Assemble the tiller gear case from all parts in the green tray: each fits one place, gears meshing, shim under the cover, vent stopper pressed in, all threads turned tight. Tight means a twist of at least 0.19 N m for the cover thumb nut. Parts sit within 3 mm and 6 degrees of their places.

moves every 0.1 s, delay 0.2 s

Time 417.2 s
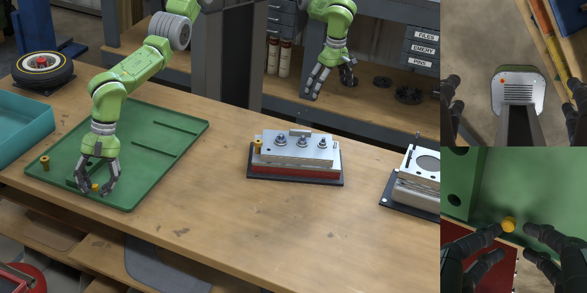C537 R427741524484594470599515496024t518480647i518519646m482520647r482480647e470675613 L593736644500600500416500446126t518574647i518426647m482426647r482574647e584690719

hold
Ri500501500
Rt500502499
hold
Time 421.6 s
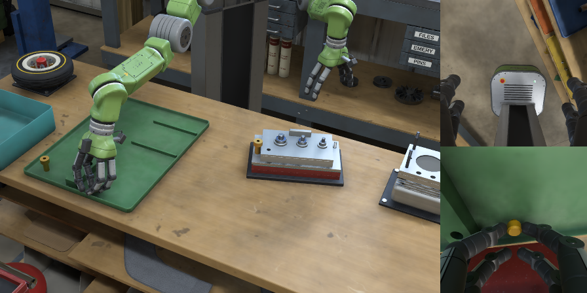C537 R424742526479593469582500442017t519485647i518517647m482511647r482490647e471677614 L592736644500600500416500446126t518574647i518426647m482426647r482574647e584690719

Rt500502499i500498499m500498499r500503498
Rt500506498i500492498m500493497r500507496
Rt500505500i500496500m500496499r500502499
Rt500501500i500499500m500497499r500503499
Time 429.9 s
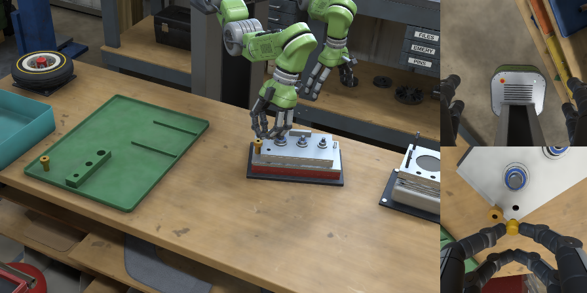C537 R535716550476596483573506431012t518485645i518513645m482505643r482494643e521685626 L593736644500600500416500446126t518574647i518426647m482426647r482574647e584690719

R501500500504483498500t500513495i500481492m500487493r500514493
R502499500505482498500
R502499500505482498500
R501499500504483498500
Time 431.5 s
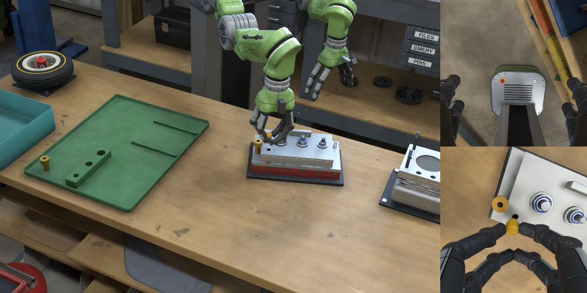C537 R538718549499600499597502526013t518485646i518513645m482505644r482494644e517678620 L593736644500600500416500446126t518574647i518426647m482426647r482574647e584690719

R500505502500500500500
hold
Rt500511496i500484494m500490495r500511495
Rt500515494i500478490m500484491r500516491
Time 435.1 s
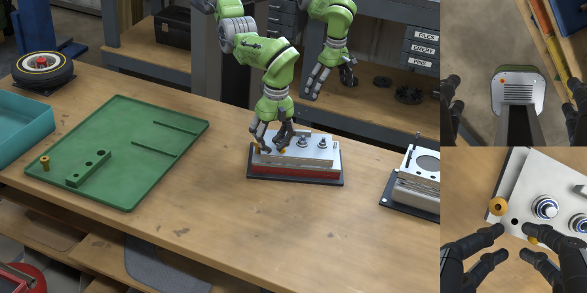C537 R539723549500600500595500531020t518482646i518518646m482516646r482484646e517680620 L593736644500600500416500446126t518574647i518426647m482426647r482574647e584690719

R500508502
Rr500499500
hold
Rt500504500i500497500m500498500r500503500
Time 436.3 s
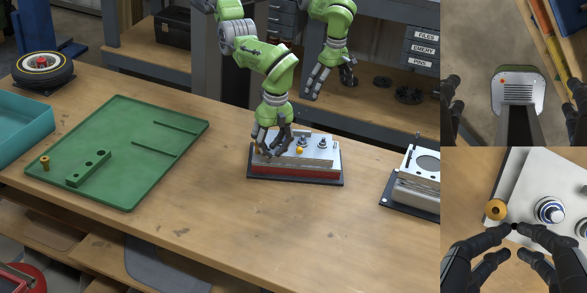C537 R539728549500600500595500531004t518491647i518511647m482511647r482489647e517682621 L593736644500600500416500446126t518574647i518426647m482426647r482574647e584690719

Rt500505498i500494498m500495498r500505498
Rt500512494i500483492m500485493r500515493
Rt500516491i500477487m500478488r500522488
R499500501t500519489i500473484m500475485r500525485
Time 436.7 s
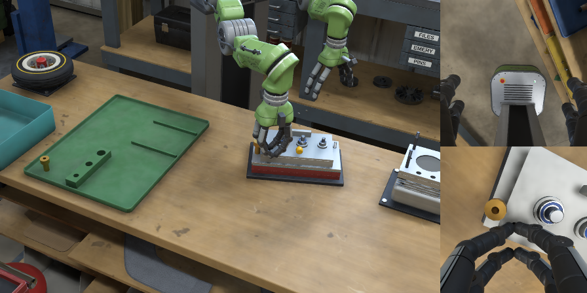C537 R539727549500600500595500531000t518495647i518508647m482507647r482493647e517682621 L593736644500600500416500446126t518574647i518426647m482426647r482574647e584690719

hold
Rt500518490
Rm500476486
hold
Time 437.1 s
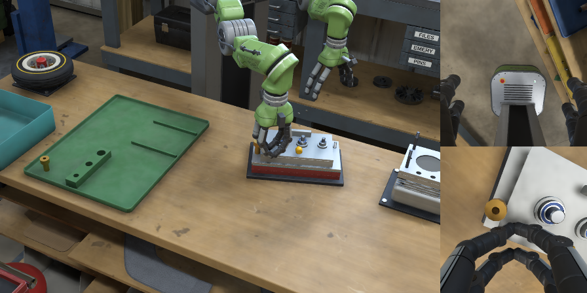C537 R539728549500600500595500531000t518496646i518506646m482505646r482495646e517682621 L593736644500600500416500446126t518574647i518426647m482426647r482574647e584690719

hold
hold
hold
R500499501
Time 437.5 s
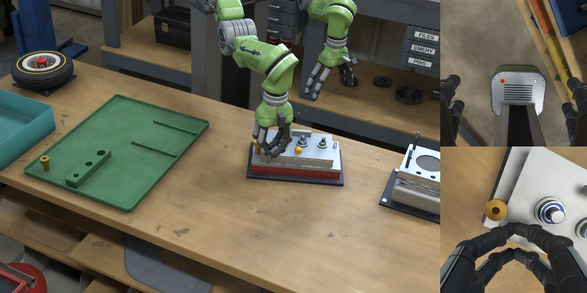C537 R539728549500600500595500531000t518496646i518506646m482505646r482495646e517682621 L593736644500600500416500446126t518574647i518426647m482426647r482574647e584690719

R500498501t500511494i500482491m500484492r500516492
R500497501t500504498i500493497m500495498r500505498
R500497501t500502499i500496498m500498499r500502499
R500497501t500502498
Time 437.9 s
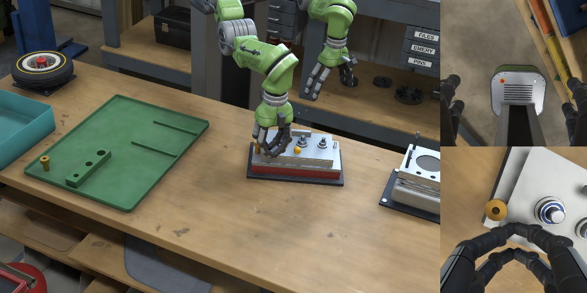C537 R539728549500600500595500531000t518496646i518506647m482505646r482495646e517682621 L593736644500600500416500446126t518574647i518426647m482426647r482574647e584690719

Rt500502498i500496498r500503498
Rm500497498
hold
hold
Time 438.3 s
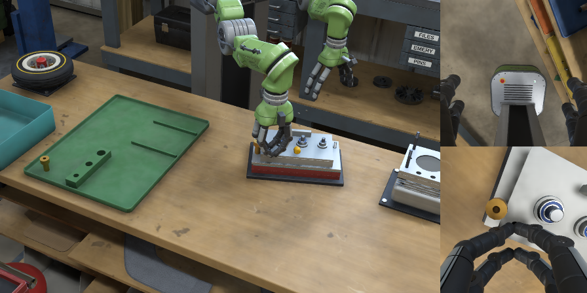C537 R539727549500600500595500531000t518494646i518507646m482506646r482493646e517682621 L593736644500600500416500446126t518574647i518426647m482426647r482574647e584690719

R500501501
R500502501t500502499m500497499r500503499
Rt500498499i500501499m500501499r500498499
Rt500490500i500509500m500509500r500491500
Rt500485501i500514501m500514501r500486501
Ri500513501
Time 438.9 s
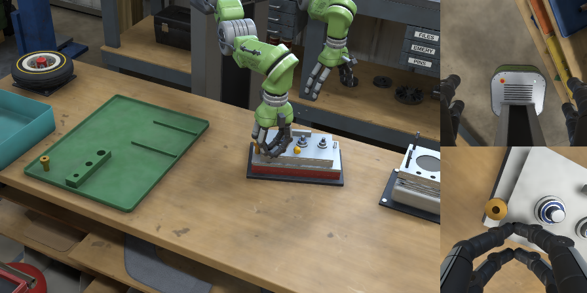C537 R539728549500600500595500531000t518493646i518507646m482507646r482493646e517682621 L593736644500600500416500446126t518574647i518426647m482426647r482574647e584690719

Ri500507501r500493501
Rt500499500
hold
Rm500499500
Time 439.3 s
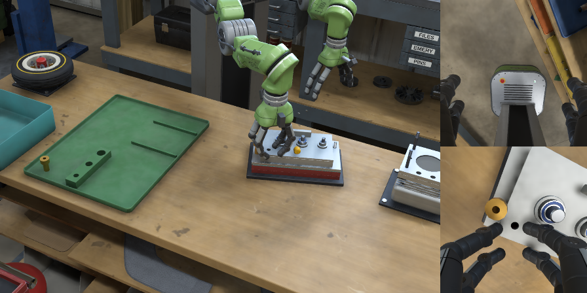C537 R539728549500600500595500531024t518480647i518519647m482519647r482481647e517682621 L593736644500600500416500446126t518574647i518426647m482426647r482574647e584690719

Rt500501500i500500499m500499500
Rr500501500
Rt500501500i500499500
hold
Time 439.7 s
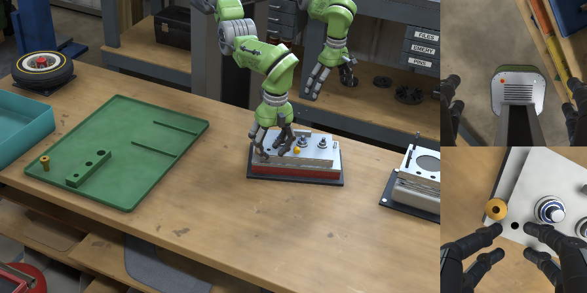C537 R539728549500600500595500531025t518479647i518520647m482520647r482480647e517682621 L593736644500600500416500446126t518574647i518426647m482426647r482574647e584690719

hold
hold
hold
hold
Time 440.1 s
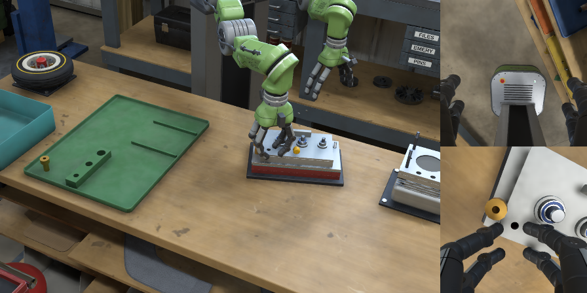C537 R539728549500600500595500531023t518480647i518519647m482520647r482481647e517682621 L593736644500600500416500446126t518574647i518426647m482426647r482574647e584690719

hold
hold
hold
hold
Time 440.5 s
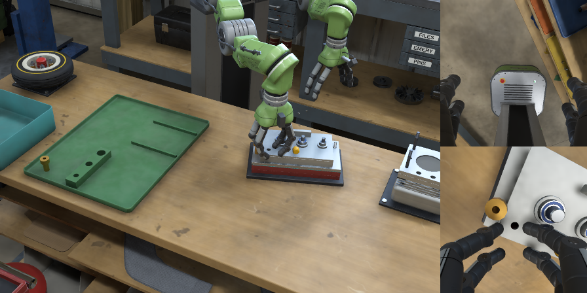C537 R539728549500600500595500531023t518480647i518519647m482520647r482481647e517682621 L593736644500600500416500446126t518574647i518426647m482426647r482574647e584690719

hold
hold
hold
hold
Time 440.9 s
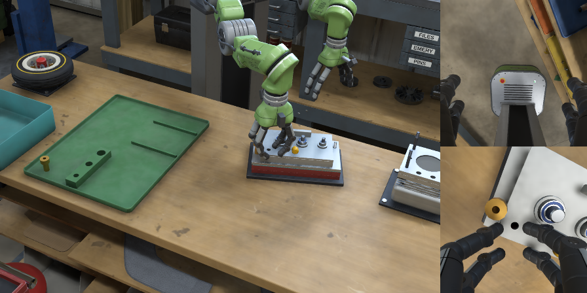C537 R539728549500600500595500531023t518480647i518519647m482520647r482481647e517682621 L593736644500600500416500446126t518574647i518426647m482426647r482574647e584690719

hold
hold
hold
hold
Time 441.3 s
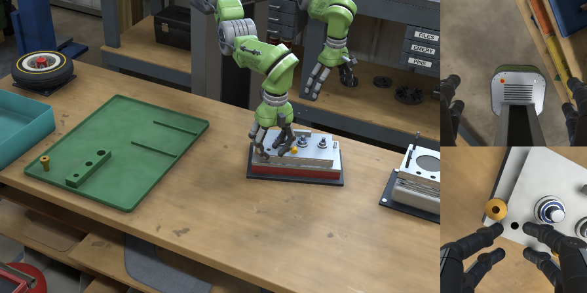C537 R539728549500600500595500531023t518480647i518519647m482520647r482481647e517682621 L593736644500600500416500446126t518574647i518426647m482426647r482574647e584690719

hold
Ri500500499
hold
hold
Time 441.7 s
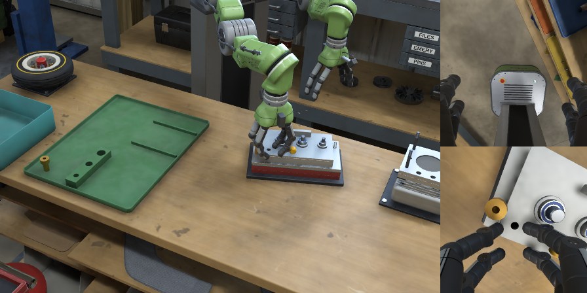C537 R539728549500600500595500531023t518480647i518519647m482520647r482481647e517682621 L593736644500600500416500446126t518574647i518426647m482426647r482574647e584690719

Ri500500501
hold
R500495502
R500490502
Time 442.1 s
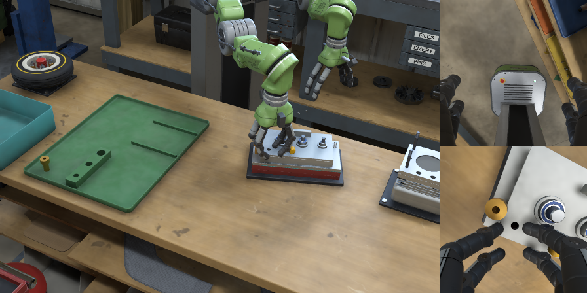C537 R539728549500600500595500531023t518480647i518519646m482520647r482481647e517682621 L593736644500600500416500446126t518574647i518426647m482426647r482574647e584690719

R500485501
R500482501
R504479500
R509480499500501500500e506483494 Le500501499
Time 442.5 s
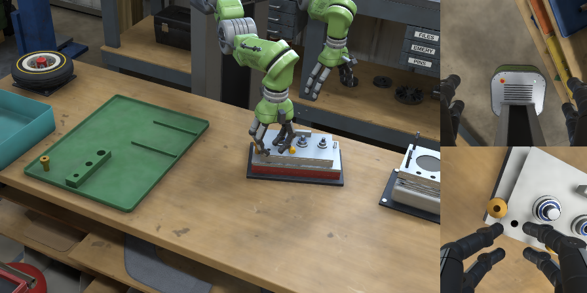C537 R539724549500600500595500531023t518480647i518519647m482520647r482481647e517681621 L593736644500600500416500446126t518574647i518426647m482426647r482574647e584690719

R516485496500504500500
R522492495500508500500
R524496495500509500500
R525496495500509500500
